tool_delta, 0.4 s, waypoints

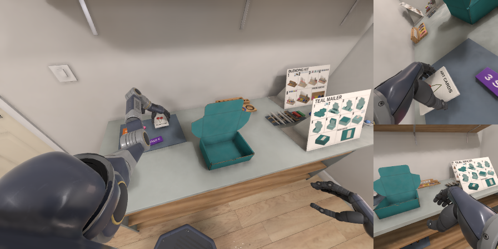R 447 476 138, -59 60 54, 41 -34 84, 52, tips 15 13 125, 21 80 126, 4 80 126, -13 81 122, -27 83 109. L -175 565 617, 1 100 0, -95 0 -32, 86, tips 15 4 125, 21 -97 125, 4 -98 125, -13 -97 122, -28 -95 107. Base. Head 26 44. Camera 618, 0 70 72, 100 0 0

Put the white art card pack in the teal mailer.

R499499499500500500499t500501500i500499500m500498500r500500500l500500500 L547490450500500481486t500485501i500509502m500502500r500503500l500500500 B500500500
